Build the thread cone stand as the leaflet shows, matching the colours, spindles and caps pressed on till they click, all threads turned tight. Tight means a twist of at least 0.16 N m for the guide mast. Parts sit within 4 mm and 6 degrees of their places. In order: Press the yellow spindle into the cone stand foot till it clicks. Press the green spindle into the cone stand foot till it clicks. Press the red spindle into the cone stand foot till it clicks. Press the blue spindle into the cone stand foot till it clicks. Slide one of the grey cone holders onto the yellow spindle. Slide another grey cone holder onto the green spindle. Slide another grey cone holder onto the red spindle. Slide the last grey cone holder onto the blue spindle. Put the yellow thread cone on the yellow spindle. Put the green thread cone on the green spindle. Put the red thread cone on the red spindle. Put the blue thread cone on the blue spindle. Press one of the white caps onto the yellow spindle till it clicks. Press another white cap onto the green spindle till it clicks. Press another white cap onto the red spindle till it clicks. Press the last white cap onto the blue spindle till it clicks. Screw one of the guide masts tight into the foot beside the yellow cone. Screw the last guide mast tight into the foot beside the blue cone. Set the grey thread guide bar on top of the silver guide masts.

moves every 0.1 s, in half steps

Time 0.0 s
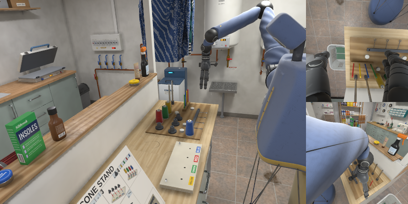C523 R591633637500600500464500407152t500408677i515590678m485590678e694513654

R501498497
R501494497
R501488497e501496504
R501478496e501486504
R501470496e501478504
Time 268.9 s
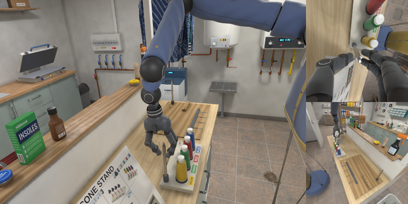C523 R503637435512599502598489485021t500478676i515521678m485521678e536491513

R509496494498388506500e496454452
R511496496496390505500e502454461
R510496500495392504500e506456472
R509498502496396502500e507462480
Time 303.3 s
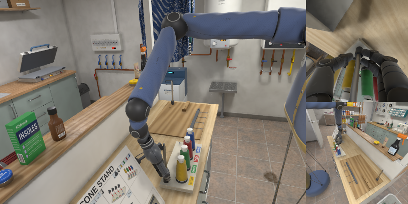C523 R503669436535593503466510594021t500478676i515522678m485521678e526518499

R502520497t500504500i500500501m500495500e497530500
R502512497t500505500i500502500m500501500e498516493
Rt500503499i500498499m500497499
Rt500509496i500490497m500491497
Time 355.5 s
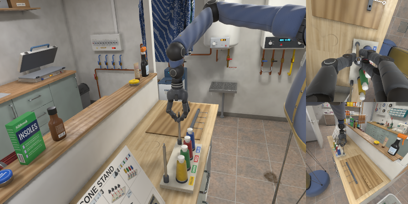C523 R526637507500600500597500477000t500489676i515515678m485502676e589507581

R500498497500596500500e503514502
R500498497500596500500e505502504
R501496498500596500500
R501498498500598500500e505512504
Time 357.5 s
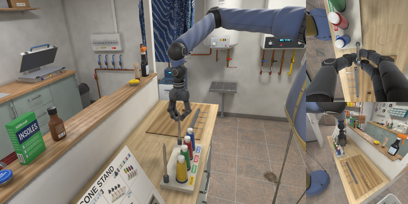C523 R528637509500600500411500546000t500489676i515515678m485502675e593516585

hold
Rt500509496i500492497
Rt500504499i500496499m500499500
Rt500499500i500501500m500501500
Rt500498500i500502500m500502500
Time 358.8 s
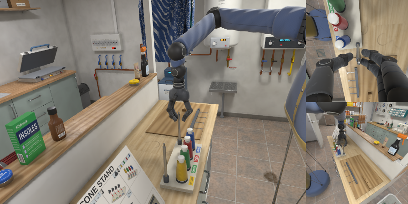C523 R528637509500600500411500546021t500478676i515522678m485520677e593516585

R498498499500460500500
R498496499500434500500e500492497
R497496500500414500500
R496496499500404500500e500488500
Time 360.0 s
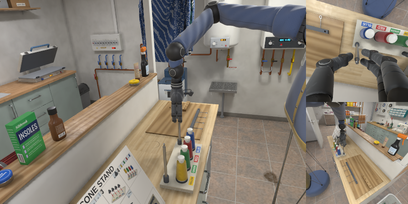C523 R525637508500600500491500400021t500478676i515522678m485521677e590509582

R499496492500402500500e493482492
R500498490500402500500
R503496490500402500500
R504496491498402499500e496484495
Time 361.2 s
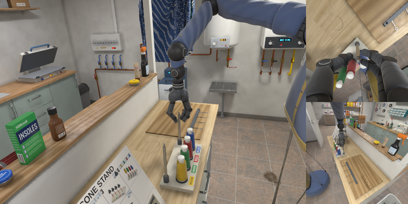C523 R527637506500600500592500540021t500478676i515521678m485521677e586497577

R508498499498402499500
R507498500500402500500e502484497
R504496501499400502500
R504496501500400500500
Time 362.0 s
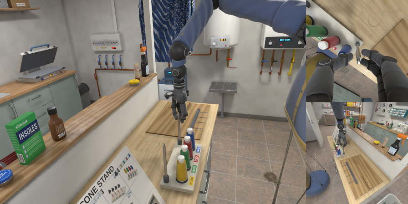C523 R529637508500600500463500593021t500478676i515521678m485521677e586490575

R500498503500410500500e505504504
R502498501500426500500e509518512
R502498501500452500500e503506502
R501496498500478500500
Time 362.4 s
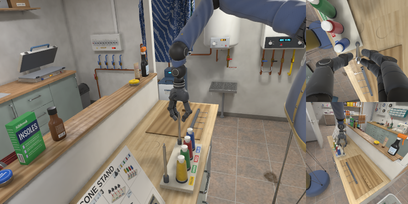C523 R528637509500600500425500566021t500478676i515521678m485521677e587490575

R501496496
hold
hold
Rt500505500i500496500m500496500
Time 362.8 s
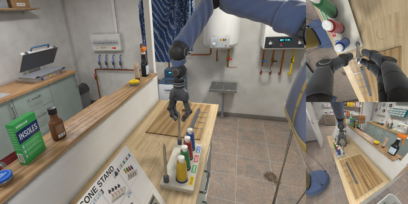C523 R528637509500600500425500566021t500478676i515521678m485521677e586489575

R500494497
R501496496i500496500
R501498496t500504500i500496500m500496500
Rt500504500i500496500
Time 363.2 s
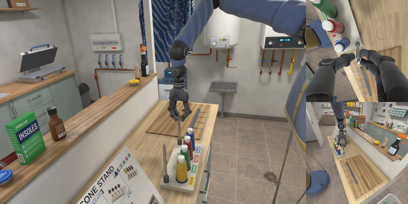C523 R528637509500600500425500566010t500484676i515517678m485516678e586489575

Rt500504500i500495500m500496500
Rt500504500i500499500m500496500
Rt500504500i500501500
Rt500499500m500496501
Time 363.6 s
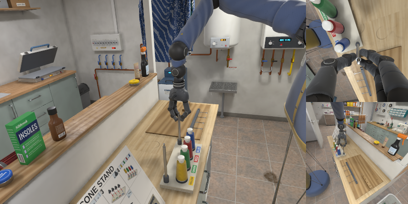C523 R528637509500600500425500566004t500487677i515516678m485512678e586489575

Rm500496501
Rm500496500
R502498497500504500500t500504499i500497499m500499499
R504498495500524500500t500508497i500494498m500498498e515542524
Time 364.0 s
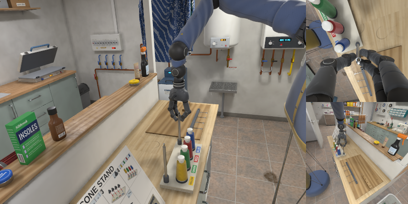C523 R528637509500600500427500568003t500487676i515516678m485508678e586489575

R502498494502548501500t500507498i500495499
R504498495502572501500i500495498
R502498491502588501500t500505498i500494498m500499499
R502498491500596500500t500507497m500498499
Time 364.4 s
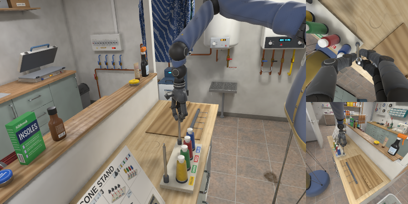C523 R528637508500600500464500593000t500489676i515515678m485507676e588497578

R502498491500598500500t500508497i500493497m500497499e504522508
R500498493500600500500t500509496i500491497m500497499e500516503
R500498493501600498500t500509496m500497499
R500498493501598498500i500491496
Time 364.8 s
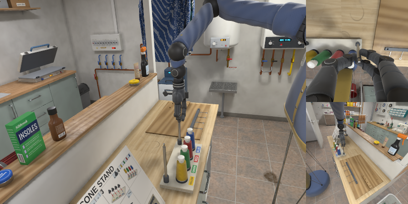C523 R528637507500600500544500590000t500489676i515515678m485504675e588500579

R500498493502598501500e502522507
R500498493502598501500
R499498494500598500500e502518504
R499498494500600500500
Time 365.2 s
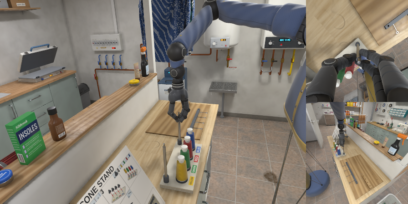C523 R526637506500600500592500539000t500489676i515515678m485504675e588504580

R499498494500600500500
R499498494500598500500e502520504
R499498494501598498500
R499498494501598498500
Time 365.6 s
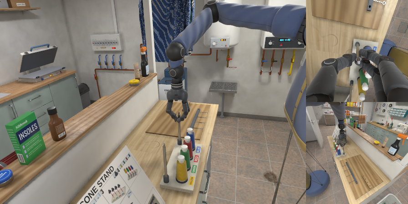C523 R525637507500600500595500468000t500489676i515514677m485504675e588507581

R501498496500596500500e505504504
R500498497500594500500
R500498497500596500500e505506504
R500498497500598500500
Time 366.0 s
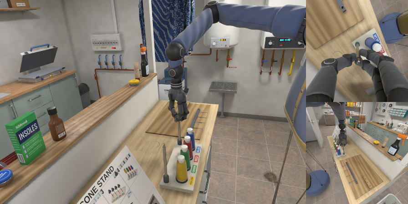C523 R525637508500600500552500415000t500489676i515514677m485504675e589508582

R502498497502598501500
R502498497500598500500e508518506
R502498497500600500500
R502498497500600500500
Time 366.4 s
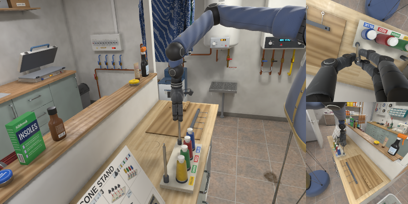C523 R525637509500600500491500400000t500488676i515514677m485504675e591511583

R504498498500598500500e511518508
R505498496500598500500t500511495i500493498
R504498495500598500500
R505498494500598500500e510516507
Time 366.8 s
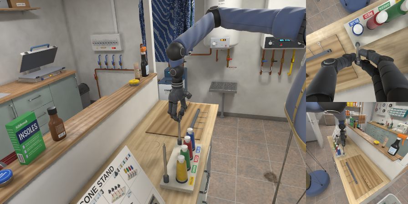C523 R526637510500600500422500437000t500488676i515514677m485504675e592515584

R505498494502598501500e506512505
R505498494502600501500e508514506
R505498494500600500500e511516508
R505498494500598500500e510516507
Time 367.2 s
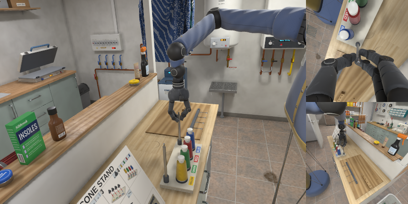C523 R528637510500600500400500505000t500489676i515514678m485504675e593517585

R503498492502586501500e503500502
R503498492502570501500e503494502
R500498493500544500500e503500502
R501498496500518500500
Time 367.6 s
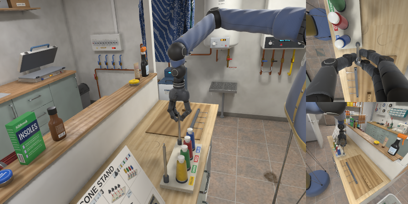C523 R528637509500600500411500545000t500489676i515515678m485504675e593517585

R500498497500504500500
hold
Rt500508496
Rt500504499i500497499
Rt500499500i500501500m500501500
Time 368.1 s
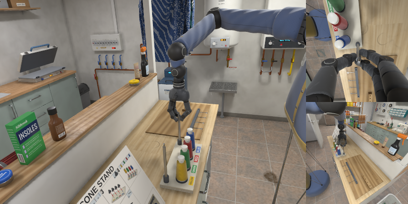C523 R528637509500600500412500547000t500489676i515515678m485504675e594517585

Rt500498500i500502500m500502500
Rt500497500i500503500m500504500
R501498496t500497499i500504500m500505500
Rt500490500i500509500m500514502
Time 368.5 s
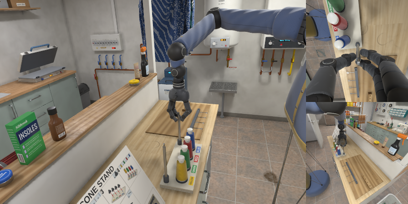C523 R528637509500600500412500547005t500485676i515518678m485507675e593517585

Rt500488500i500509500m500516502
Ri500505500m500514502
hold
Rm500504501
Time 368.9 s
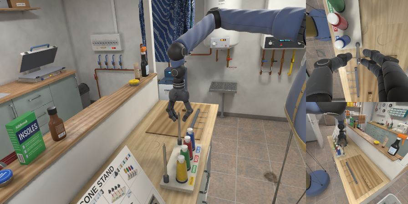C523 R528637509500600500412500547028t500474676i515525678m485523677e593517585

R501498498500482500500
R498498499500458500500
R497496500500434500500e503492502
R496496499500416500500
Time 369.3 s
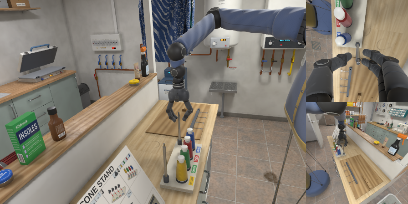C523 R528637509500600500402500521029t500474676i515525678m485524678e593516585

R497496498500406500500e502488501
R497498498500404500500
R495496496500404500500e500488500
R495498496500404500500
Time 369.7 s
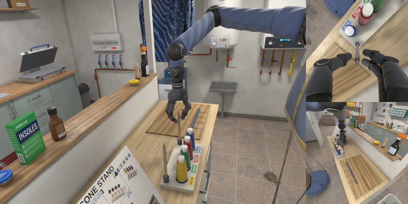C523 R526637509500600500408500462029t500474676i515525678m485524678e592513584

R496498495500402500500e497486498
R498496493500400500500
R498496493500400500500e495484496
R499498492498400499500
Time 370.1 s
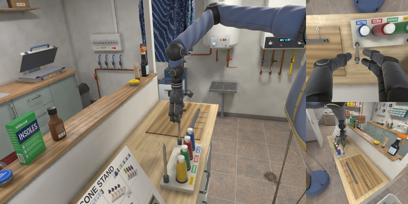C523 R525637509500600500465500406029t500474676i515525678m485524678e590510583

R499496492500400500500t500500501e493484492
R500498493500400500500
R499496492500400500500
R502496491500400500500e495488496
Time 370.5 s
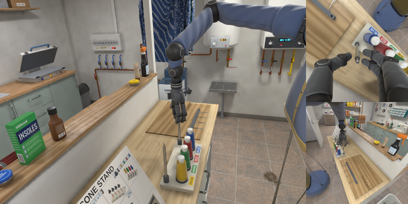C523 R525637508500600500536500407029t500473677i515525678m485524678e589507581

R504498491500400500500e493482492
R504498491499400502500e500486497
R506498492497400500500e504490501
R505496496494404501500e509490502
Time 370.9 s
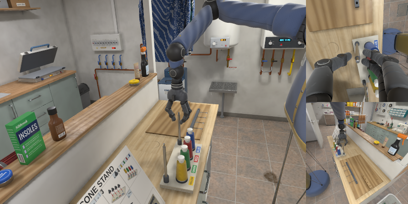C523 R526637506500600499589500455029t500473677i515525678m485524678e588503580

R504496498492406501500
R506496499492408501500
R506496499488410499500e512494507
R503496500485412496500
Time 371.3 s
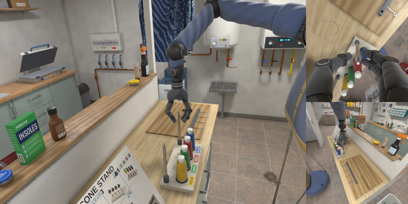C523 R527637506502600493598499521029t500474677i515525678m485524678e590501581

R500496500485412494500
R500498500486410492500e476488482
R498498499486406489500
R497498498488404486500e438474450
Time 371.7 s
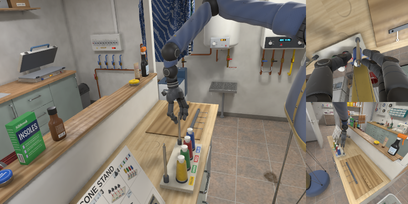C523 R527637507515598488563500577029t500474677i515525678m485524678e585498577

R496500495491404483500
R496520495495408481500
R498552493499414482500e404536427
R500584493500436487500
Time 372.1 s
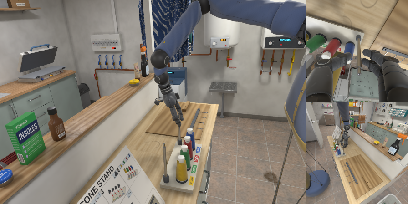C523 R526642507532595499502500600029t500474677i515525678m485524678e567497562

R502606497502470494500
R504600501e470586487
R506580499502500501500e494592511
R502548497
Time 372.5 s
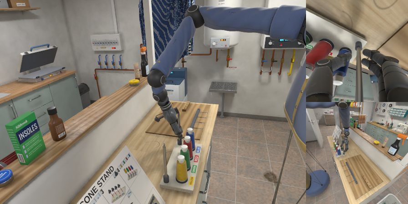C523 R526661507535594504488500599029t500474677i515525678m485524678e560514559

R502520497
hold
hold
hold
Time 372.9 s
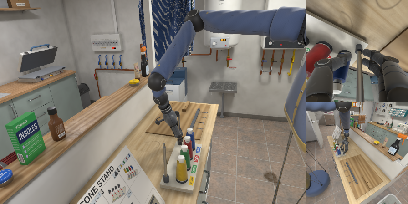C523 R526665506534594505488500599029t500474677i515525678m485524678e560517559

R501498498
hold
R503498500
R503498500
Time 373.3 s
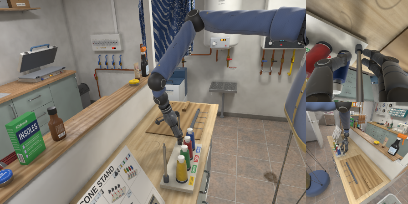C523 R526665507534594504488500599029t500474677i515525678m485524678e560517559

hold
hold
R500508497t500506500i500495500m500495500
R498518499
